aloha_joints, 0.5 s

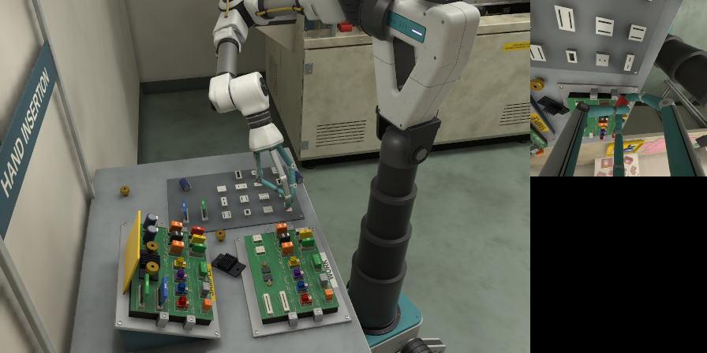R joints 60 64 -90 124 -96 54 92, 296 -73 82, -8 48 -87, -78 52 36, 27, tips 0 17 188, 18 10 201, -19 11 201. Torso joints 484. Base. Camera 758 748 892, -35 -71 -61, -89 45 -1
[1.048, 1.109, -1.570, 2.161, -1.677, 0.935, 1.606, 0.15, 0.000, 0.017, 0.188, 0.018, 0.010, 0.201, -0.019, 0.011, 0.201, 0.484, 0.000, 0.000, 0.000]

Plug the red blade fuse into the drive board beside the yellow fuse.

[0.976, 1.114, -1.538, 2.273, -1.902, 0.813, 2.427, 0.07, 0.000, 0.017, 0.188, 0.005, 0.009, 0.197, -0.005, 0.010, 0.198, 0.484, 0.000, 0.000, 0.000]
